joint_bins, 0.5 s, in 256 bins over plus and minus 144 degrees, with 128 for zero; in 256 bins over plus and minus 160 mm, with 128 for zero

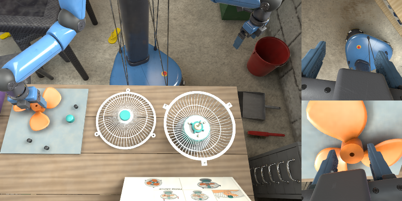R joints 55 17 83 0 -100 -41, 346 -592 49, 0 0 -100, -23 -97 0, 58. L joints 25 0 115 0 -114 -12, 388 360 102, 0 0 -100, 23 -97 0, 94. Torso joints 778. Base. Camera 826 -278 918, -35 15 -92, 36 93 2

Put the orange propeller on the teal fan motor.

128 128 128 128 128 128 19 128 128 128 128 128 128 255 128 128 128 128
